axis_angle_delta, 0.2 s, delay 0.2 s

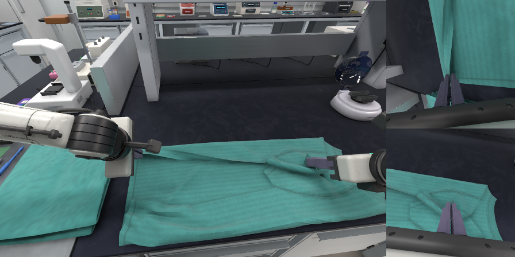R 424 -351 907, 65 2 -76, 4 -100 0, 3. L 498 148 884, 56 2 -83, -83 -3 -56, 4. Base. Head -3 41. Camera 154 -4 1282, 75 -4 -66, -5 -100 0

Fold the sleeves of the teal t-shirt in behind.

right position: -0.7 -0.1 -1.6; rotation: -0.09 0.99 0.05 0.8; gripper: 0.4
left position: -0.2 0.1 -0.5; rotation: 0.10 -1.00 -0.03 1.0; gripper: 0.4
base: 0.0 0.0 0.0
head: 0.1 -0.1
